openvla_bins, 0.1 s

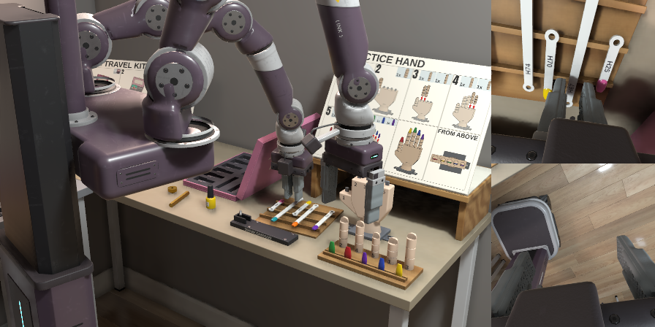R 185 74 1122, 0 93 37, 61 29 -74, 94. L 123 78 1617, 8 88 47, -85 -19 49, 18. Base. Camera 1494, -1 -93 -37

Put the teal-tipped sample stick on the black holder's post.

128 128 128 128 128 128 255 127 132 129 128 130 129 49 128 128 128
